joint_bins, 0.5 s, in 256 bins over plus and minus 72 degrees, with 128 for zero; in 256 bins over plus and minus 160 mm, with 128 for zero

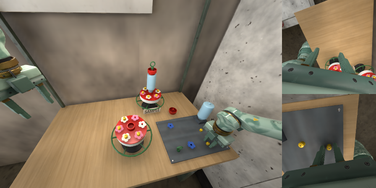R joints 81 72 -98 112 -128 83 -90, 401 -369 18, -1 0 -100, -95 -31 1, 26. L joints 129 72 -95 119 -120 134 -109, 379 339 316, 1 0 -100, 95 -32 1, 60. Torso joints 320. Base. Head 0 38. Camera 160 0 540, 79 0 -61, 0 -100 0

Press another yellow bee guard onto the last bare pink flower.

128 128 128 127 128 127 128 0 128 128 128 128 128 128 128 138 128 128 128 128 128 128
